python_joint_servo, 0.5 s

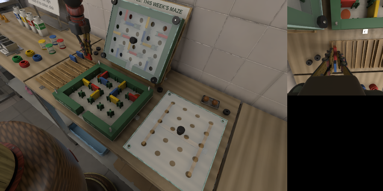R joints -39 40 28 66 0 47 121, 575 445 949, -1 0 -100, -99 -13 1, 12. Torso joints 332. Base. Camera 220 -294 1453, 51 41 -76, 67 -74 5
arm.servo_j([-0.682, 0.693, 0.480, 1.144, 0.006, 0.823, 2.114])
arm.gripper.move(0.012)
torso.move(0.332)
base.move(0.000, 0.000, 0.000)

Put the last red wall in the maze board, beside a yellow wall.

arm.servo_j([-0.627, 0.431, 0.568, 1.403, 0.007, 0.745, 2.058])
arm.gripper.move(0.008)
